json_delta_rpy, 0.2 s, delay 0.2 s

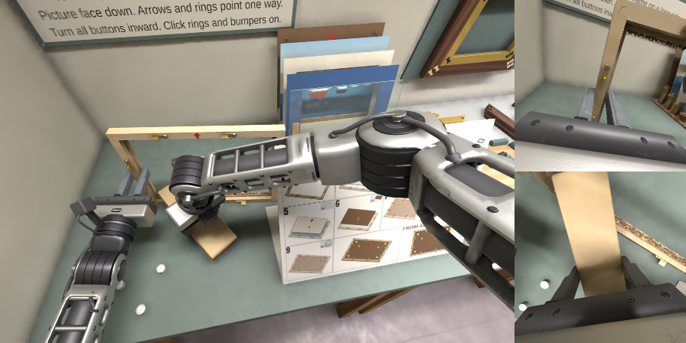R 370 163 37, 15 15 -98, 76 -64 2, 72. L 427 305 124, 99 11 1, 11 -99 0, 21. Base. Head 5 50. Camera 116 6 533, 64 6 -76, 9 -100 0

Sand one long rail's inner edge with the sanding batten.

{"right": {"position": {"x": -0.5, "y": -0.6, "z": 0.4}, "rotation": {"roll": -0.1, "pitch": -0.1, "yaw": -0.1}, "grip": 0.56}, "left": {"grip": 0.00}}
